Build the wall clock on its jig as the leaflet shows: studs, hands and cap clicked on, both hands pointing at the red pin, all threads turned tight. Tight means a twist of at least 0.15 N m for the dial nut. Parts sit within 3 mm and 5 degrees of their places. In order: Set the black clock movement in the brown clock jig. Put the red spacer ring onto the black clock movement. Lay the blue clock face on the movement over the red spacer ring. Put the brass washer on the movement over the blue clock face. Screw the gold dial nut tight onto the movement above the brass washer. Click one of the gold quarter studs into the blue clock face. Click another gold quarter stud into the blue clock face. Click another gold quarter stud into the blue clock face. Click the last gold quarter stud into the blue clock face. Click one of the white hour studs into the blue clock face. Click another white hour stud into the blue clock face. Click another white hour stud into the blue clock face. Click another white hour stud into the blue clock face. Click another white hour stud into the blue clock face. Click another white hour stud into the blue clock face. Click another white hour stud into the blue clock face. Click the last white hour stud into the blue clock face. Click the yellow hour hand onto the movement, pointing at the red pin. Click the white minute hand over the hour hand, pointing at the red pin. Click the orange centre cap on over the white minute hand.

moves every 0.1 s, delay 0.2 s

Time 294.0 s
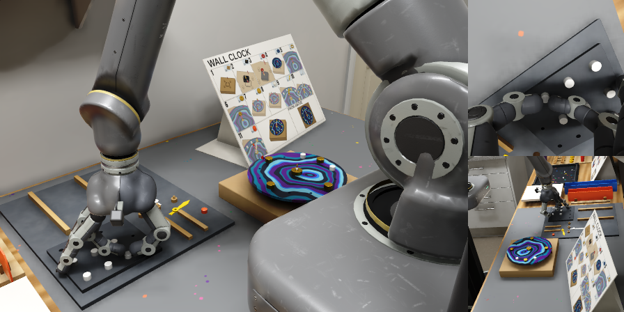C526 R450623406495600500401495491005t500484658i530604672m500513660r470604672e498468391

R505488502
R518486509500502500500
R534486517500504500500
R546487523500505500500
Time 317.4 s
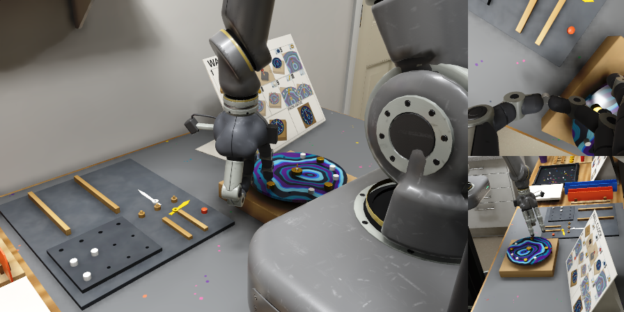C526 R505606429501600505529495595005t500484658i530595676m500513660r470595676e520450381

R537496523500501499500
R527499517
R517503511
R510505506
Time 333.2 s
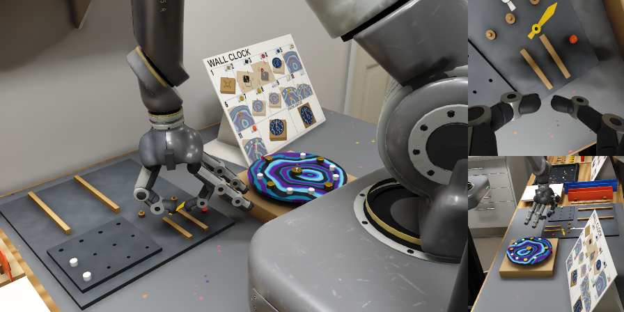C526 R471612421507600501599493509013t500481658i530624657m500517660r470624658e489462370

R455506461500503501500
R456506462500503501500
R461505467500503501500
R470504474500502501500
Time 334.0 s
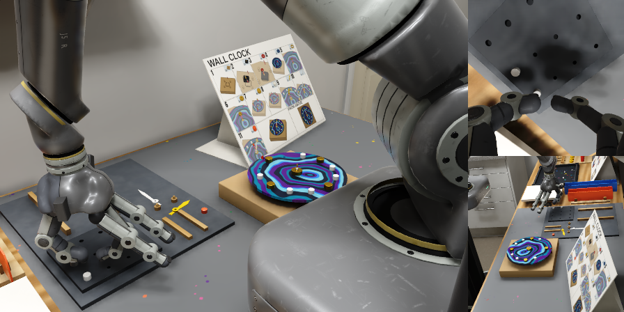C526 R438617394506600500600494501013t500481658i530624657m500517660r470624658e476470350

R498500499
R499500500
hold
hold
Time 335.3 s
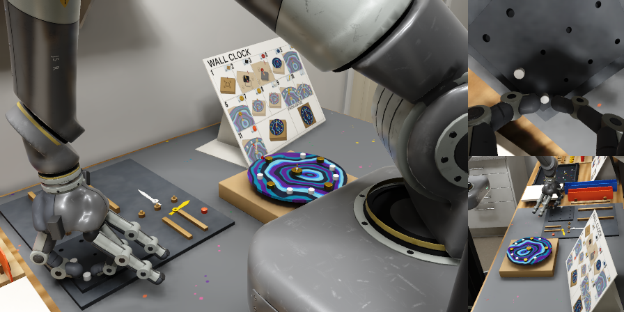C526 R436624392505600500600495501013t500481658i530624657m500517660r470624658e472475350

Rt500505500m500495500
Rm500495500
Rt500504500m500495500
R500500500t500500499m500498499
Rt500502498i500495504m500495497r500498502
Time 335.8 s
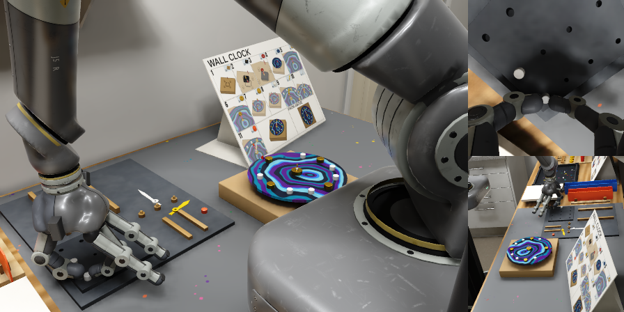C526 R436624392505600500600495501006t500484658i530624657m500513660r470624658e472475350

Ri500493506r500494505
Rt500504498i500492506m500495497r500492506
Ri500492506m500494497r500492507
Ri500492506r500492506
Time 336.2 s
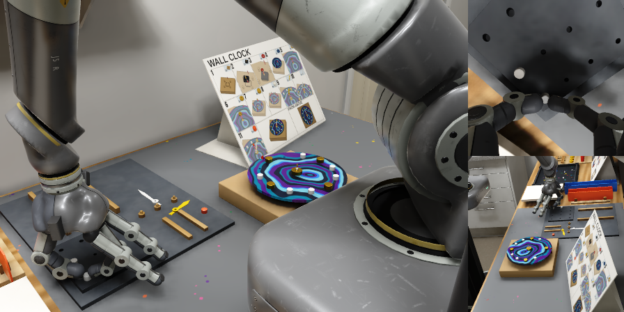C526 R436624392505600500600495501005t500484658i530620660m500512660r470622660e472475350

Ri500492505r500492505
Ri500492505r500492505
Ri500492505r500492505
R500499500i500492505r500492505
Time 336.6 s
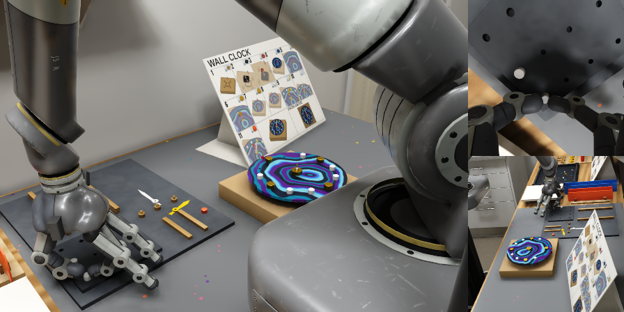C526 R436624392505600500600495501005t500484658i530611668m500512660r470611668e472475350

R500498500i500492505r500492504
R500496500i500493504r500495502
R501492501r500496502
R504488504500501500500r500496502
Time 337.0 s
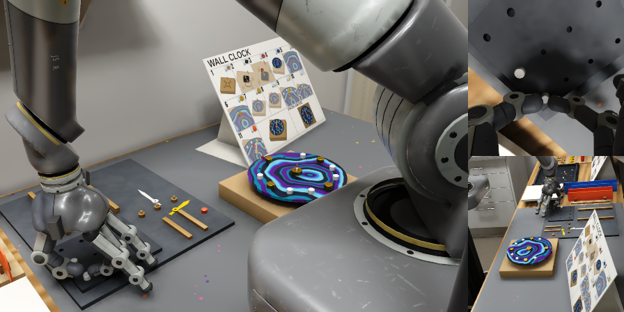C526 R436623392505600500600495501005t500484658i530600674m500512660r470600674e472474350

R514485514500502500500
R525484525500503500500
R535486534500504500500
R540488540500505500500
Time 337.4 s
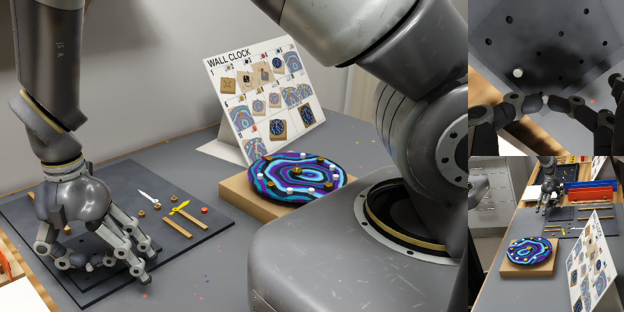C526 R439619395505600500600495500005t500484658i530597676m500512660r470596676e475471350

R542489542500505499500
R543489542500505499500
R543489542500505500500
R543490542500505500500
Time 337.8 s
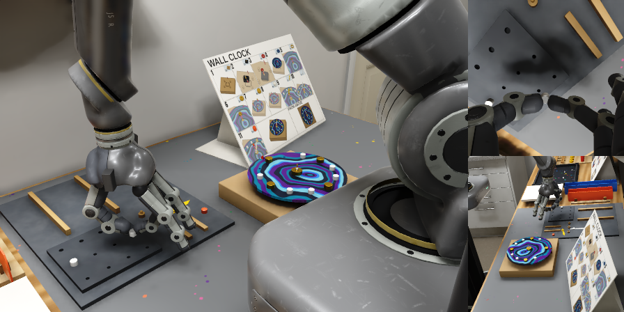C526 R458612414505600500600495492005t500484658i530597676m500512660r470595676e484464363

R543490542500505499500
R542490542500505499500e517497527
R542490542500505500500
R543490543500505500500
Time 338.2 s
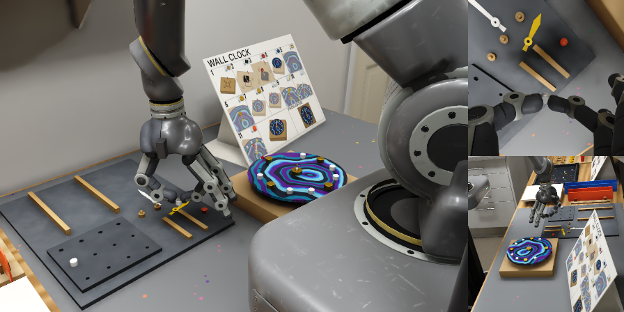C526 R477608432505600499599495484005t500484658i530597676m500512660r470595676e492462374

R543490542501505499500
R542491541501505499500
R541492540500505500500
R539494538500505500500
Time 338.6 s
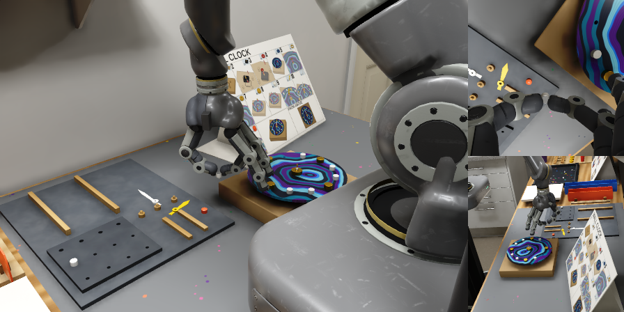C526 R493604448505600499597495478005t500484658i530597676m500512660r470595676e497462383

R531500530501504500500
R522505521501503500500
R513507513
R506508507
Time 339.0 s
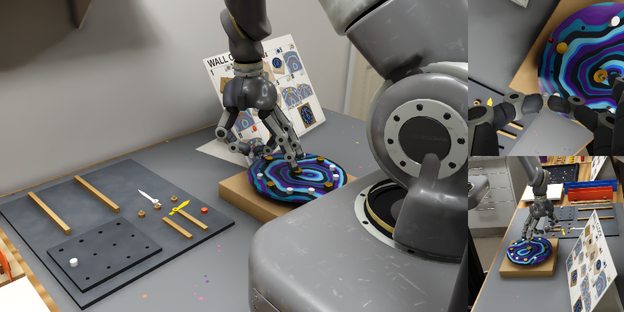C526 R511602465505600498595495471005t500484658i530597676m500512660r470595676e503466395

R502507502500500500500
R500504500
hold
hold
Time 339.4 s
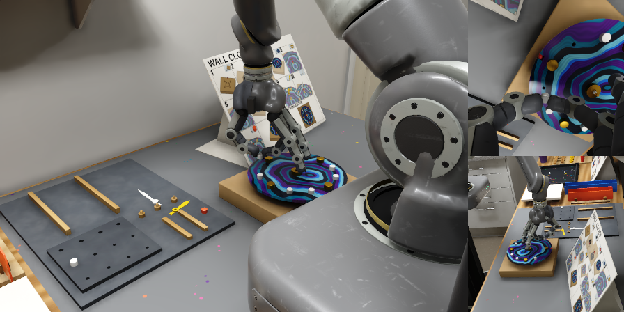C526 R514605468505600498595495470005t500484658i530597676m500512660r470595676e504468397

hold
R499505500t500505497m500493497
R499510500
R500511500t500506497
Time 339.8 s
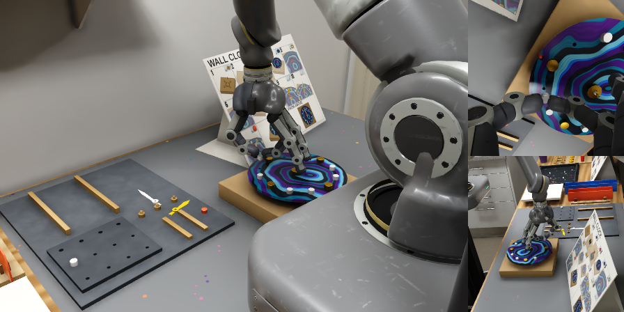C526 R513606468505600498595495470005t500484658i530597676m500512660r470595676e503469398

R500508500i500499500
R500505500r500499500
R500504500
R500503500i500499500m500492496
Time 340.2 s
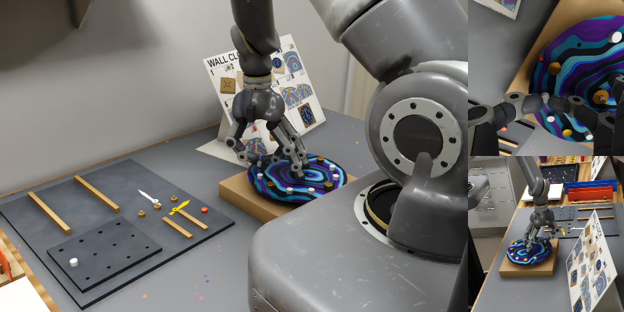C526 R513610468505600498595495470005t500484658i530596676m500512660r470595676e503471400

R500504500500500499500
R499506500499500497500
R499507500499500496500
R500510500499500497500
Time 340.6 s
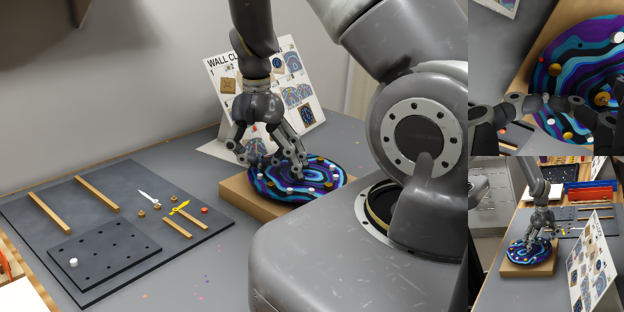C526 R513611468508600498595492470005t500484658i530596676m500513660r470595676e501473400

R500512500499500498500
R500512500
R500510499
R501506499500500501500
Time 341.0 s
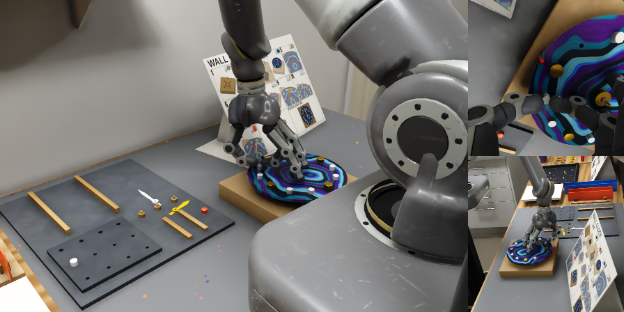C526 R513612468512599497594488470006t500485657i530596676m500514659r470595676e498475400

R501502499500500502500
R501501499501500503500
R501500499501500503500t500503499m500493498r500501500
R500500499i500505498m500494498r500505498
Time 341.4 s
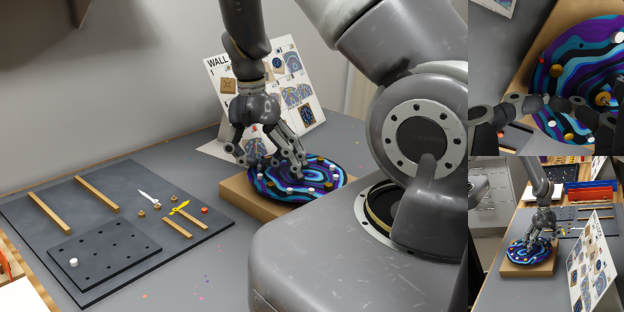C526 R513612468511599497595489470006t500484658i530596676m500513660r470595676e498475400

Ri500508496r500508496
Ri500509496r500508496
Ri500507496r500507496
Rt500503498i500503498m500496498r500503498
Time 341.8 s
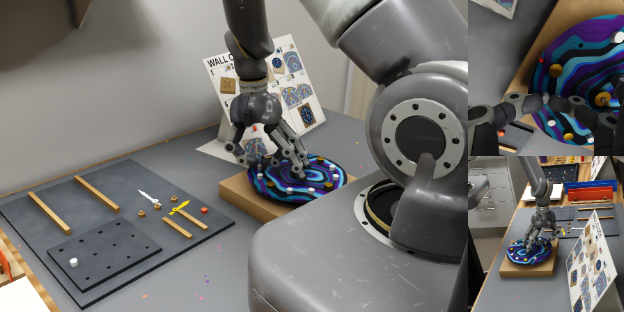C526 R513612468509600498595491469005t500484658i530601673m500513660r470601673e499474400

Rt500501499i500498501m500498499r500498501
Rt500499500i500496502m500501500r500496502
Rt500498500m500502500
Rt500496500m500504500
hold
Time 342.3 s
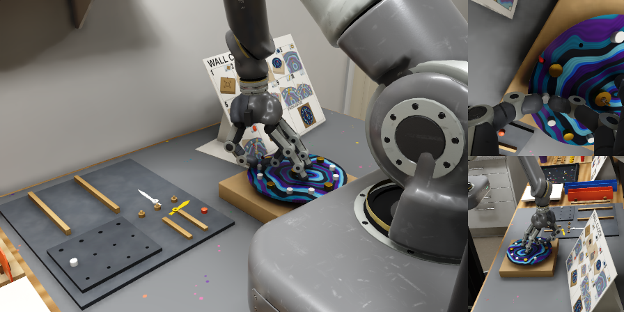C526 R513612468509600498595491469006t500484658i530603672m500513660r470603672e500473400

Rt500498500i500506497r500506497
Ri500513492r500513492
R500499501i500515490r500515490
R500494500i500514490r500514490
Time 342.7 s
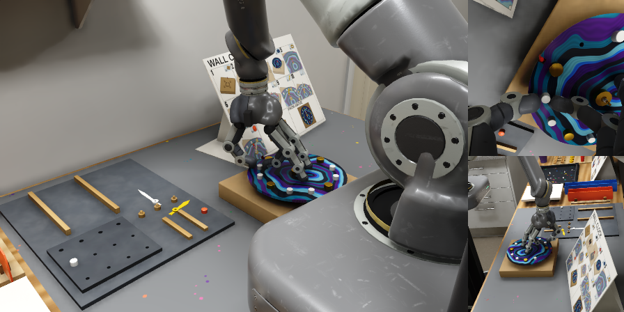C526 R513612468509600497595491469013t500481658i530605671m500517660r470605671e500473400

R497489498i500511492r500511492
R486489488500498500500
R473493478500497501500i500503497r500503497
R461498471500496501500i500501499r500501499
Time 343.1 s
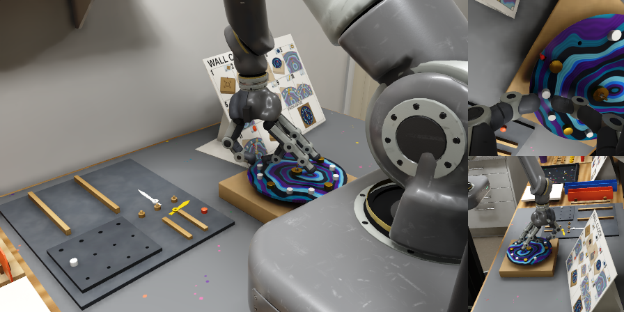C526 R512609467509600498595491470013t500480658i530622659m500517660r470622659e500472399

R456502466500495500500
R454505464500495500500i500501499r500501499
R453506463500495500500
R454506463500495500500
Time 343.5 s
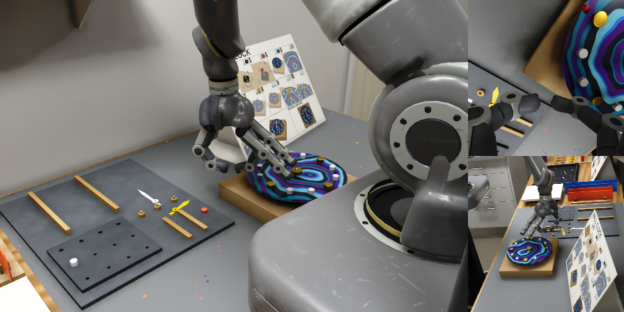C526 R492609452508600499597492477013t500480658i530624657m500517660r470624657e493468386

R454506464500495501500e487499478
R454506464500495501500
R454506464499495501500
R453506463499495501500
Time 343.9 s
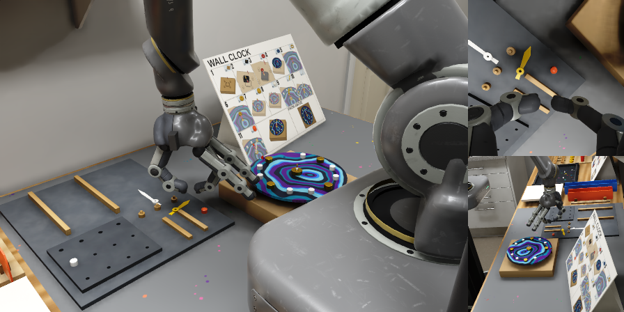C526 R472612436507600500599493485013t500480658i530624657m500517660r470624657e486468375

R453506463500495501500
R454506463500495501500
R454505464500495501500
R456505466500495501500
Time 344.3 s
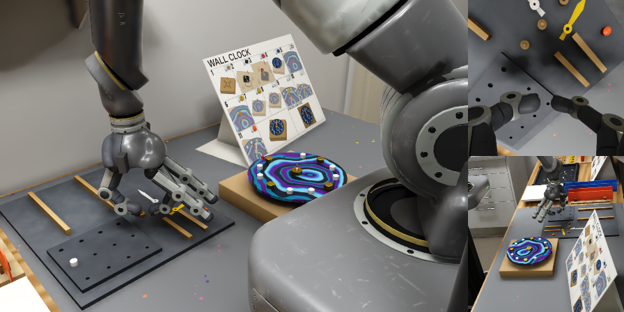C526 R454614422507600500599493491013t500480658i530624657m500517660r470624657e480469366

R459506468500496501500
R467505474500497501500
R476503480500497501500
R484501487
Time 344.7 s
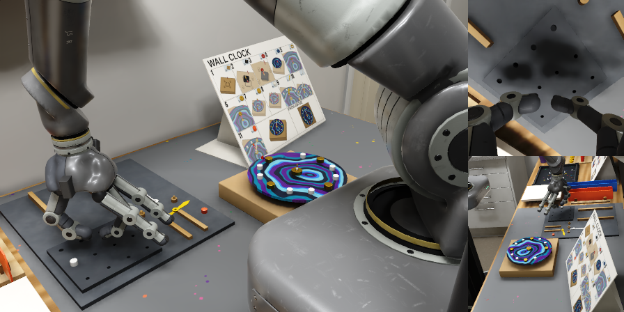C526 R433617406506600500600494498013t500480658i530624657m500517660r470624657e472475354

R489501492
R494501496499499500500
R497501498
hold
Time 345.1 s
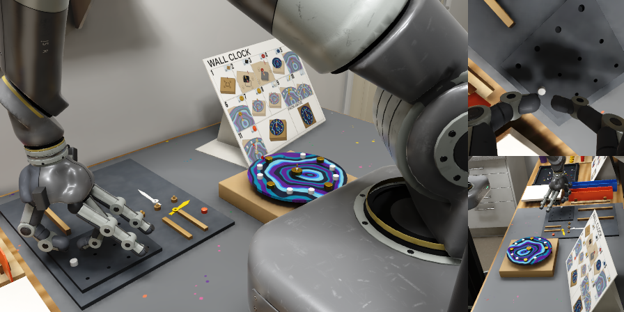C526 R428617402506600500600494500013t500480658i530624657m500517660r470624657e471476352

hold
R500499500
hold
R500501500
R500506500
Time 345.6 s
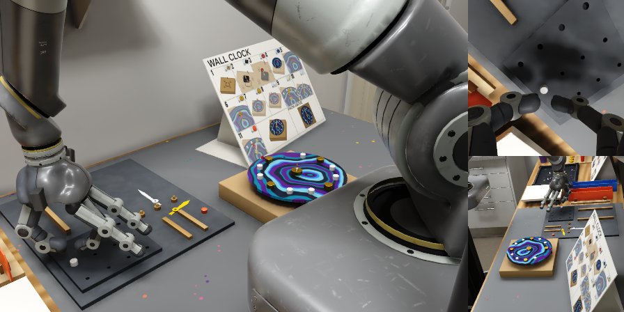C526 R428617401506600500600494501013t500480658i530624657m500517660r470624657e471476352

R500511500
R500514501
R500513501
R500509500
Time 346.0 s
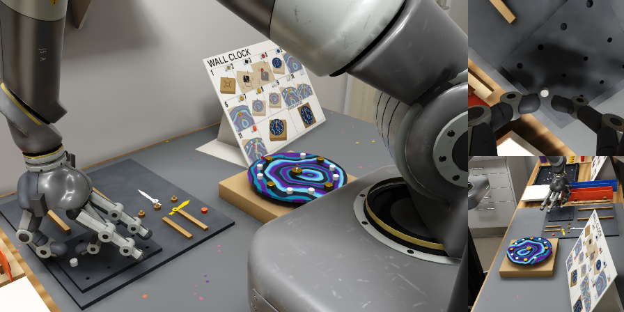C526 R427620401506600500600494501013t500480658i530624657m500517660r470624657e470478353

R500504499
hold
hold
R500500500t500505500m500496500
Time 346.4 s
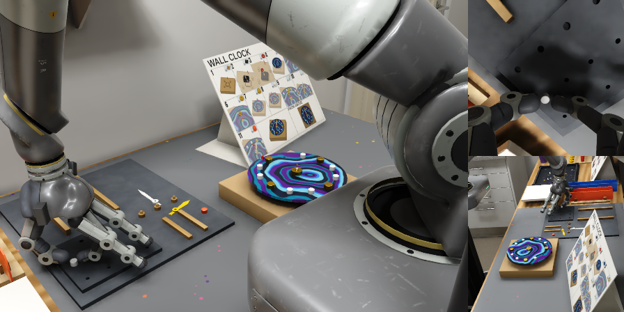C526 R427624402506600500600494501013t500480658i530624657m500517660r470624657e468481354

Rm500495500
Rt500505500m500495500
Rt500504500m500495500
Rt500500499m500498499
Rt500501498i500496504m500495497r500496504
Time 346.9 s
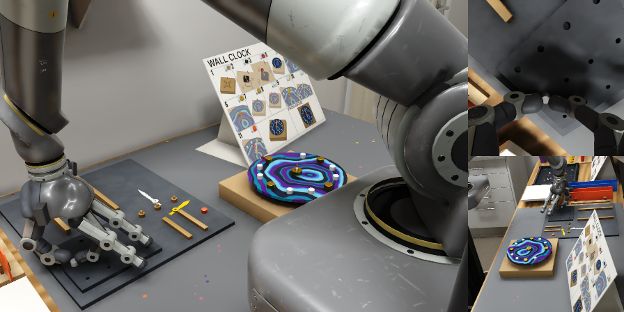C526 R427624402505600500600495501006t500484658i530624657m500513661r470624657e468481354

Rt500502497i500493506r500493506
Rt500504498i500493506m500494497r500493506
Ri500492506r500492506
Ri500492506r500492506
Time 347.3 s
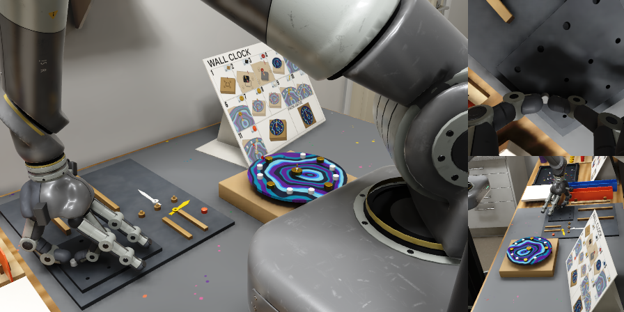C526 R427624402505600500600495501005t500484658i530619662m500512660r470619662e468481354

Ri500492506r500492506
Ri500492505r500492505
R500500500i500492505r500492505
R500499500i500493504r500493504
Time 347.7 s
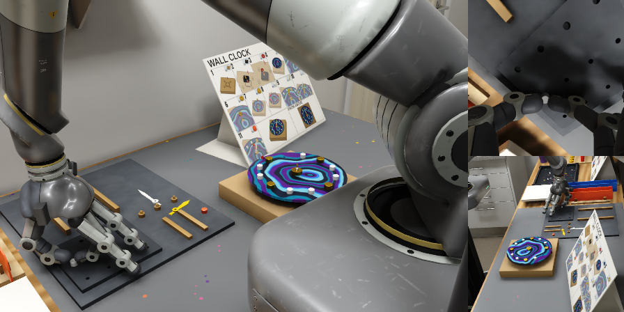C526 R427624402505600500600495501005t500484658i530611668m500512660r470611668e468481354

R500498500i500493504r500493504
R500496500
R502491501i500495502r500495502
R505487504500501500500
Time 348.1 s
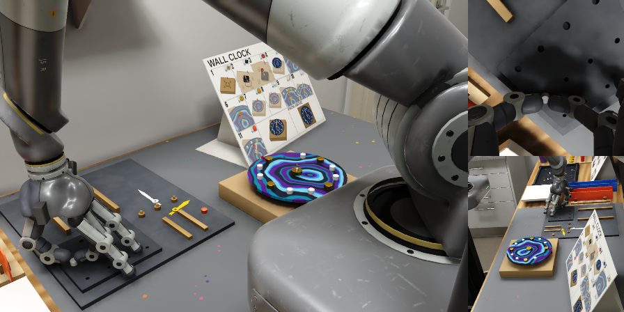C526 R427623401506600500600494501005t500484658i530602673m500512660r470602673e468480354

R517485514500504500500i500497501r500497501
R531485525500506500500i500496502r500496501
R541487534500508500500
R547489538500510500500e518485524
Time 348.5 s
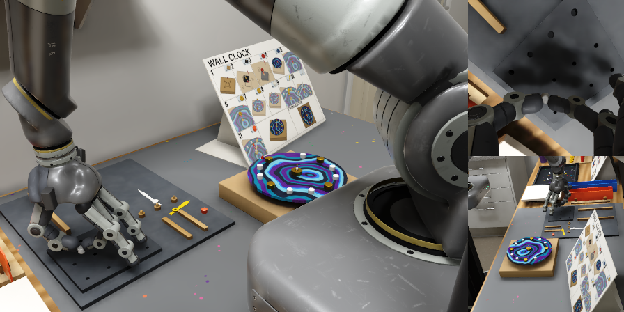C526 R433618406505600500600495497005t500484658i530597675m500512660r470597675e471477354

R549490539500511500500e519487526
R549490540500511500500e518490525
R549491540500510499500e516493524
R549491539500510499500
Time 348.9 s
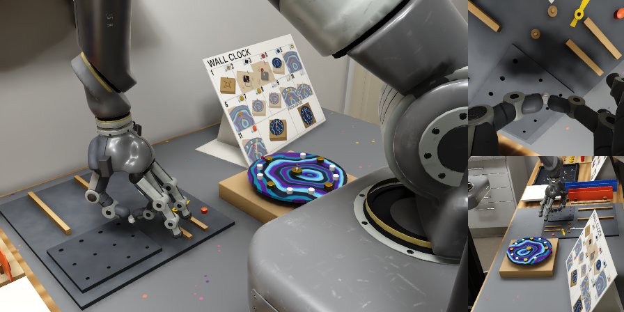C526 R453613422505600499598495482005t500484658i530594677m500512660r470594676e479470364

R549491539500511500500
R549491539500511500500
R550491540500510499500
R549492540500510499500
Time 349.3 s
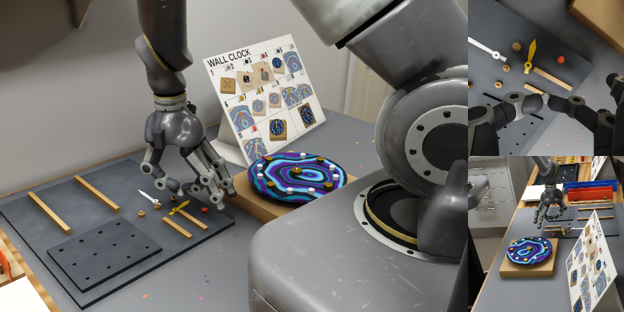C526 R478608441504600498593495464005t500484658i530594677m500512660r470594676e488467377

R549492539500511499500
R549491539501511500500
R549491540501510500500
R549491540500510500500
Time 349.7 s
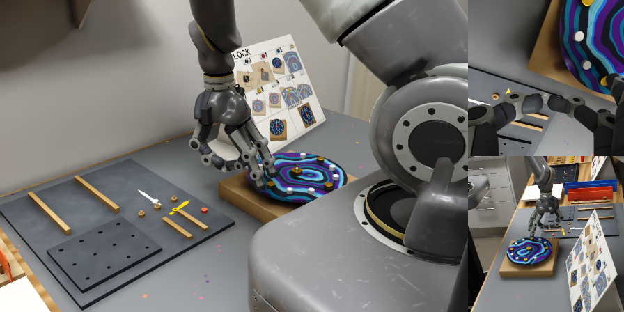C526 R499605459505600497586495450005t500484658i530594677m500512660r470594676e495468388

R548493539500510500500
R546495536501510500500
R538500529501508500500
R527504522500506500500
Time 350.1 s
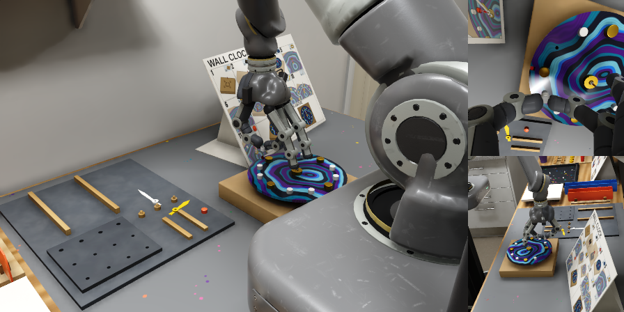C526 R518602474504600497579495439005t500484658i530594677m500512660r470594676e501471398

R516508514500504500500
R509509507
R503506502
R501504500
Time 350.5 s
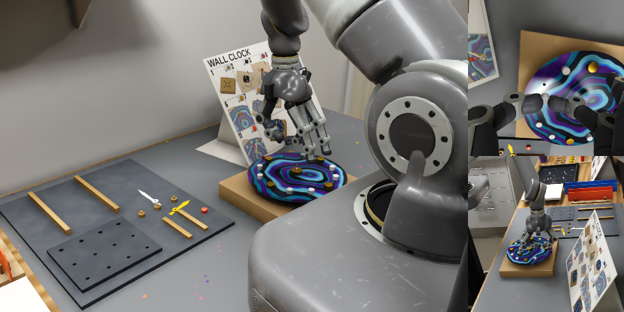C526 R529604482504600496573495432005t500484658i530594677m500512660r470594676e506477408

hold
hold
hold
R499505500t500505497m500493496r500501500
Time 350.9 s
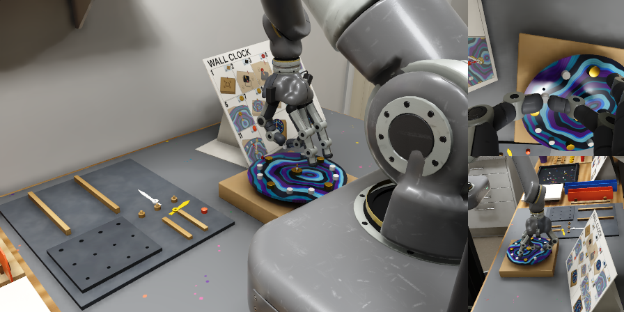C526 R529606482504600496573495432005t500484658i530594677m500512660r470594676e506478408

R498510500m500492496
R499510500
R500507500
R500505500
